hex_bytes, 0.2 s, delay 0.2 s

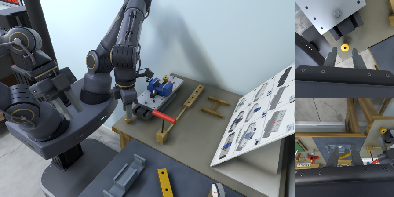R -211 388 441, 44 87 -22, 44 0 90, 30. L -67 490 566, 0 100 1, 35 1 -94, 38. Base. Camera 547, 1 60 80, 100 -2 0

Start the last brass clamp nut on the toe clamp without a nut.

800800800800800800B9B800800800800800800A7E800800800
